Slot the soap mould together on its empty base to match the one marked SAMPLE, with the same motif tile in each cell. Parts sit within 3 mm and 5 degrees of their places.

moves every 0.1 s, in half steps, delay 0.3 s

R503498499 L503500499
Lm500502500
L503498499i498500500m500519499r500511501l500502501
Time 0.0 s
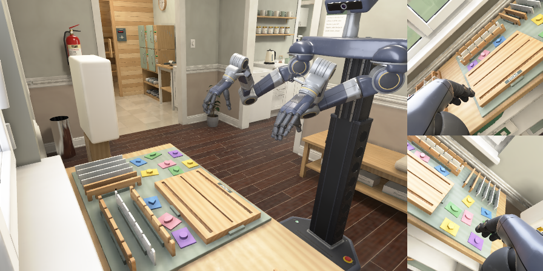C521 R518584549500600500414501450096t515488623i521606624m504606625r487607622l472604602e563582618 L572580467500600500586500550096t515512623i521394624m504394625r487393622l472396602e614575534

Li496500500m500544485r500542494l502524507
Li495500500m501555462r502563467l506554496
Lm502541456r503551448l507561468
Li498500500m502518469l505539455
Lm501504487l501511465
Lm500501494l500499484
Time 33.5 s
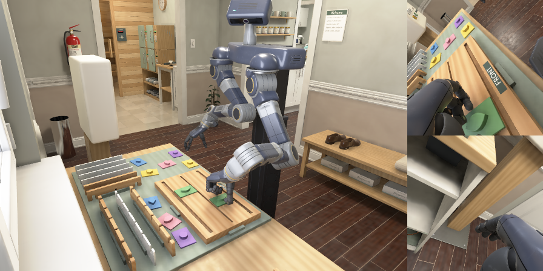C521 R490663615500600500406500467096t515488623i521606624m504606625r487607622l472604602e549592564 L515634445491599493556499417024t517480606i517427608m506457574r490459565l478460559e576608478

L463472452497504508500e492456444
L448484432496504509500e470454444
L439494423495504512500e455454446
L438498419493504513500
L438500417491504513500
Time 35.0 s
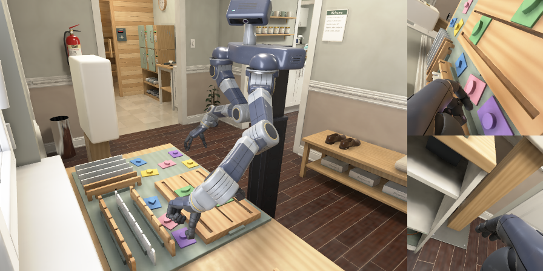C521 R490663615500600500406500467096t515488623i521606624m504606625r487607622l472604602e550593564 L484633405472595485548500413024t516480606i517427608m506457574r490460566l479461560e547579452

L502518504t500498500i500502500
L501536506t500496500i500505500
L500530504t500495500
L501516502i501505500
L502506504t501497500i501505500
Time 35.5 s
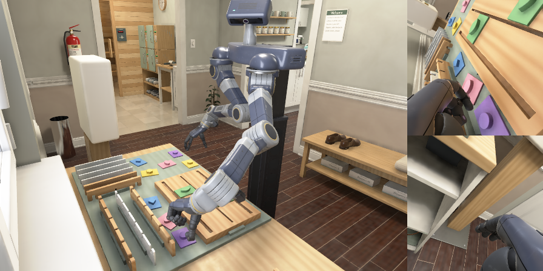C521 R490663615500600500406500467096t515488623i521606624m504606625r487607622l472604602e550593564 L484637405472595484549500413021t517479606i517429608m506457574r490460566l479461560e546579453

L502502504i501505500
Lt500498500i500505500
Lt500497500i500505500
Lt500501500i500501500
Lt500499499i500502499m500500499r500499498l500500498
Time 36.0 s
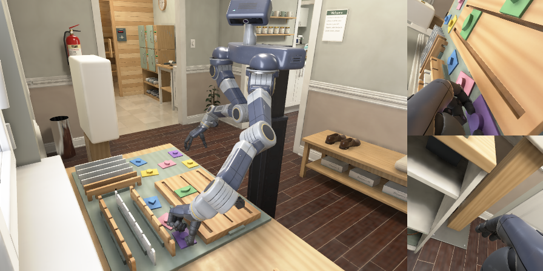C521 R490663615500600500406500467096t515488623i521606624m504606625r487607622l472604602e550593564 L484640405472595484549500413013t517474607i518436608m506457574r490460566l479461560e544579453

Lm500500497r500500497
Lt500496499i500503499l500500497
Lm500500497r500500497
Lm500500497l500500498
Lm500500497r500499498l500499498
Li501504498r500499498
L502490504500498500500
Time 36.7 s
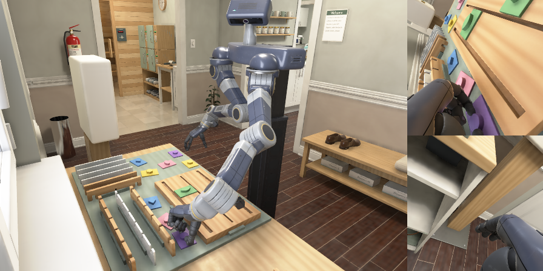C521 R490663615500600500406500467096t515488623i521606624m504606625r487607622l472604602e550593564 L484640405472595484549500413011t517472607i518437608m506457570r490460562l479461557e544579453

L502474504500494500500
L502458508500486500500
L499444516500474500500
L497446530500466500500
L495460545500464500500
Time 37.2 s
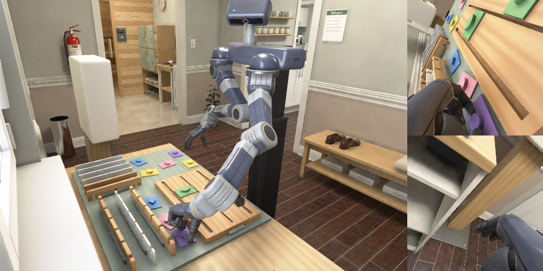C521 R490663615500600500406500467096t515488623i521606624m504606625r487607622l472604602e550593564 L484637405473595483552500414010t517472607i518437608m506457568r491459560l478460555e549582454

L494476555500464500500
L491488558501464502500
L491494558501464502500e531550545
L493496557500464500500e527544545
L495498556500464500500e518542545
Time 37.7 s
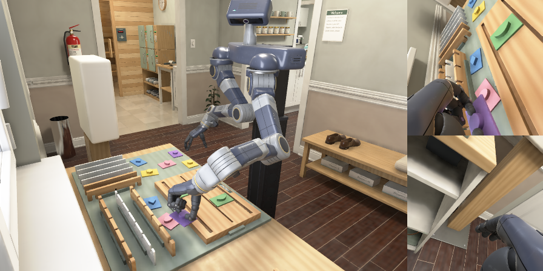C521 R490663615500600500406500467096t515488623i521606624m504606625r487607622l472604602e550593564 L483626415479595475576500436010t517472607i518437608m506457568r491459560l478460555e562597463

L492498555500464500500e510538547
L491498554500464500500e504536545
L493498553500464500500e500532545
L493498553500464500500e497530544
L493498553500464500500
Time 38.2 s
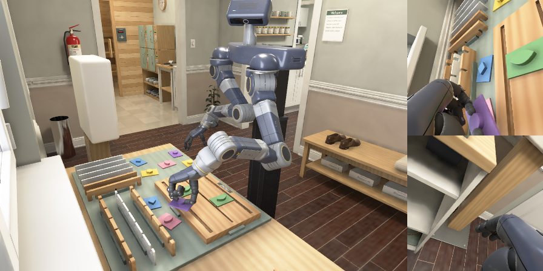C521 R490663615500600500406500467096t515488623i521606624m504606625r487607622l472604602e550592564 L481626430489595469594500466010t517472607i518437608m506457568r491459560l478460555e567608476

L494498555500464500500
L494498555500464500500
L491498554500464500500
L491498554500464500500
L493500557500464500500
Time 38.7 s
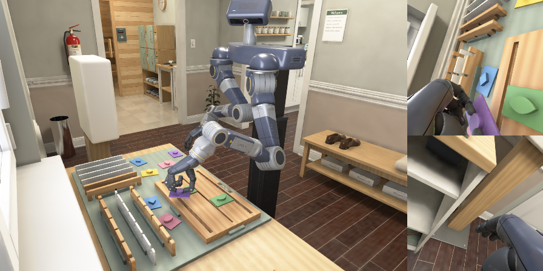C521 R490663615500600500406500467096t515488623i521606624m504606625r487607622l472604602e550592564 L480626444500595468600500500010t517472607i518437608m506457568r491459560l478460555e564616488

L493502557500462500500
L494506559499464498500
L492510560499464498500
L494518550500468500500
L497528530500476500500
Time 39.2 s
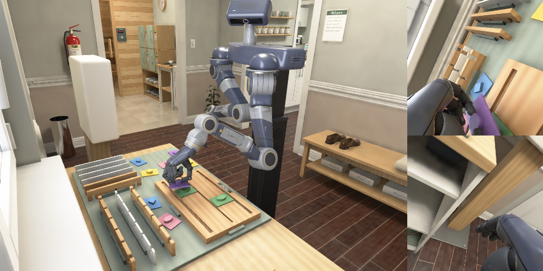C521 R490663615500600500406500467096t515488623i521606624m504606625r487607622l472604602e550592564 L477627459511595470594500535010t517472607i518437608m506457568r491459560l478460555e559620497

L499526516500484500500
L499512507
L501502502
hold
hold
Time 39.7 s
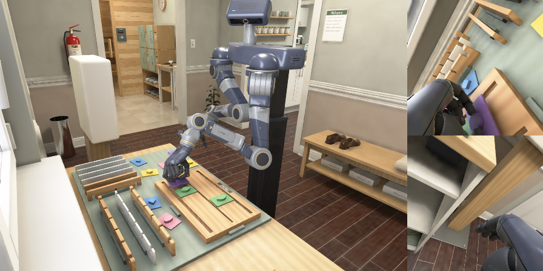C521 R490663615500600500406500467096t515488623i521606624m504606625r487607622l472604602e550592564 L476632469518595473583500556010t517472607i518437608m506457568r491459560l478460555e557621501

L503504501501500497500
L503510501501498497500e501498493
L501508502502498499500
L501504502
hold
hold
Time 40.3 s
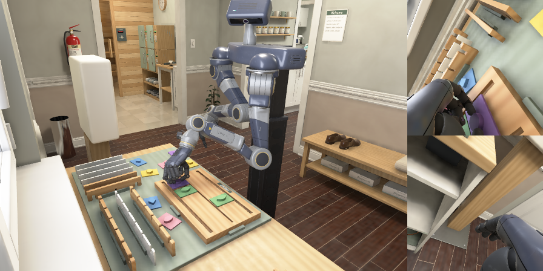C521 R490663615500600500406500467096t515488623i521606624m504606625r487607622l472604602e550592564 L476634469519595474582499557010t517472607i518437608m506457568r491459560l478460555e557621500

hold
Lt500499499i500502499
Lt500500501i500501500
Lt500502500i500499500
Lt500503500i500497500
Lt500505500i500496499
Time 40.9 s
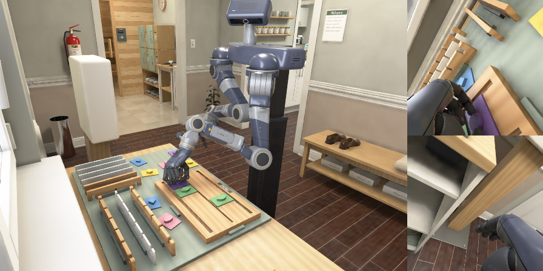C521 R490663615500600500406500467096t515488623i521606624m504606625r487607622l472604602e550592564 L476634469519595474582498557011t517472607i518436608m506457568r491459560l478460555e557621500

Lt499507501i499492500m500500502r500500501l500500501
Lt499504500i499494500m500500504r500500502l500501502
Lt499501499m500500505l501502503
Lr500500502l501501503
Lm500500502r499500502l500500502
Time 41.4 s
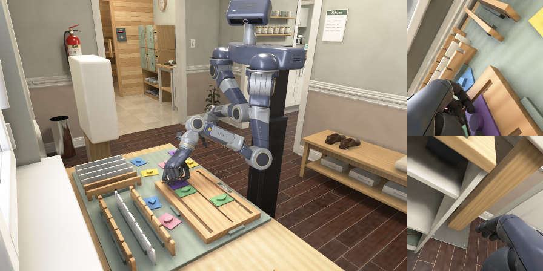C521 R490663615500600500406500467096t515488623i521606624m504606625r487607622l472604602e550592564 L476634469519595474582498557021t517479608i517429608m506457569r491459561l478460555e557621500

Lm500500501
Lm500500501r500500502l500500501
L501496502r500500502
L501492502
L500482504r500501501
L496470509500498500500
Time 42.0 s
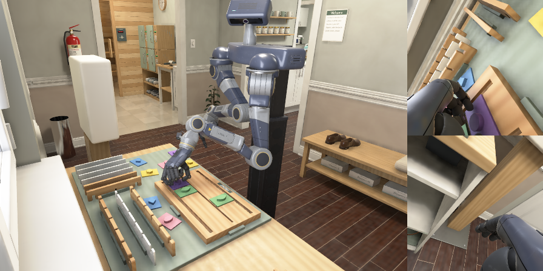C521 R490663615500600500406500467096t515488623i521606624m504606625r487607622l472604602e550592564 L476634469519595474582498557022t516479607i517427608m506457574r490459565l479461559e557621500

L482466522501492502500
L465470542502484504500
L451482558503478505500
L442490567503472505500
L439496571504470507500
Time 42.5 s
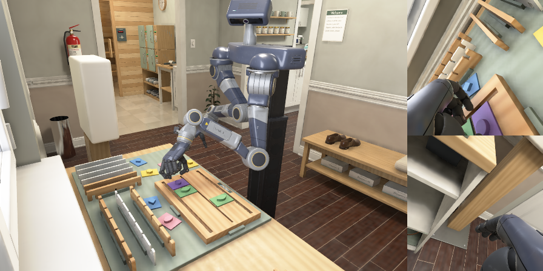C521 R490663615500600500406500467096t515488623i521606624m504606625r487607622l472604602e550592564 L472628474520595476579499562022t516479607i517427608m506457574r490460566l479461559e549618492

L438498573504468507500
L440498572504468507500e411466518
L441498570504468509500e415466527
L440498568504468509500e421468544
L438496569504468509500e429476573
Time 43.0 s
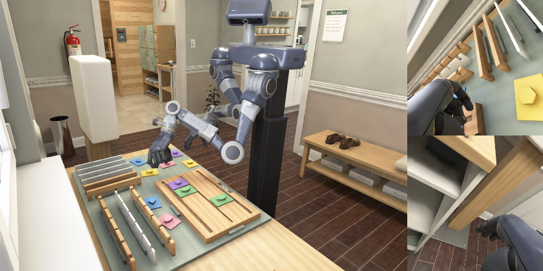C521 R490663615500600500406500467096t515488623i521606624m504606625r487607622l472604602e550592564 L455627493520597485558501582022t516479607i517427608m506457574r490460566l479461559e525610492

L440498572504468507500e438476587
L441502574504468507500
L442506571502472508500
L445514565502474508500
L460522549504480507500
